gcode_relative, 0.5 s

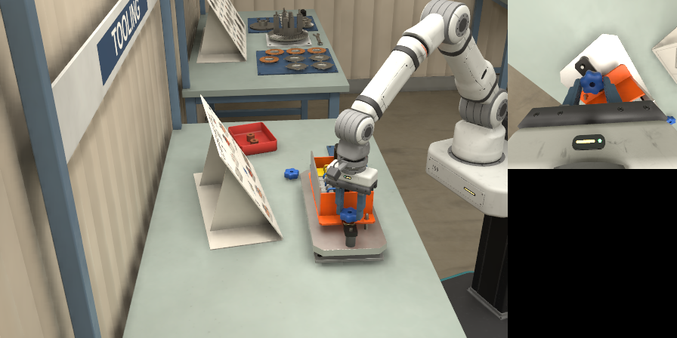R 624 205 125, 0 0 -100, 58 -82 0, 41. Camera 1286 1265 905, -32 -82 -47, -92 38 -3

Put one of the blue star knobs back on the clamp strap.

G91 G1 X-0.2 Y0.2 Z-0.3 A0.0 B0.0 C3.2 S51.0
